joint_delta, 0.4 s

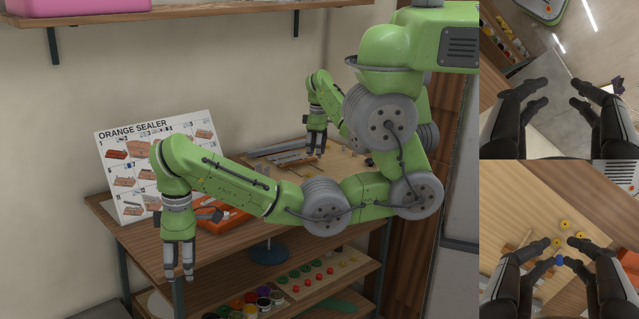R joints 44 -24 85 54 114 154 -21, 356 -469 116, -1 -1 -100, -1 100 -1, 24, tips 18 -20 147, 18 20 147, -18 13 147, -18 -13 147. L joints 25 -27 93 52 108 161 18, 423 359 144, 0 0 -100, -43 90 0, 35, tips 18 25 147, 18 -25 147, -18 -25 147, -18 25 147. Torso joints 688. Base. Camera -12 1027 716, 38 -84 -38, -91 -41 -1

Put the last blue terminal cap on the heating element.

R323526511492425589651500i500500500m500487494r500513494 L501499501500500500499501t500501500i500500500m500500500r500500500 B500500500
